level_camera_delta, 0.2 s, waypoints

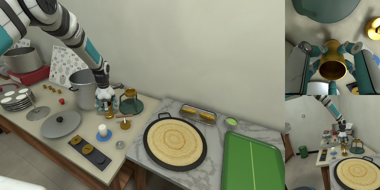R -204 550 626, 0 100 0, -44 0 -90, 46, tips 0 -31 147, 30 -10 147, 18 25 147, -18 25 147, -29 -9 146. Base. Camera 1383, 0 59 81, 100 0 0

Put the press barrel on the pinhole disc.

R500492500500500500485t500514494i481507491m489484492r513484491l518506492
